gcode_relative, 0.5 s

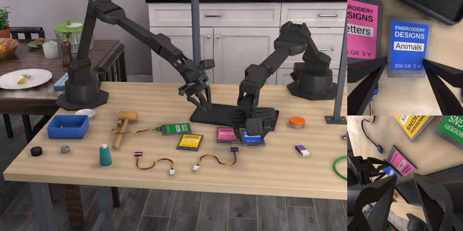R 369 8 890, 30 50 -81, -73 -43 -53, 29. L 463 144 816, -21 10 -97, 6 99 9, 63. Camera 1751 -107 1534, -90 0 -44, 2 100 -4

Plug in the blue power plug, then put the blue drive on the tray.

T1 G91 G1 X-0.5 Y-1.0 Z-0.7 A4.3 B31.8 C-46.0 S28.8
T2 G91 G1 X0.1 Y0.2 Z0.2 A-0.6 B-0.5 C0.1 S60.2
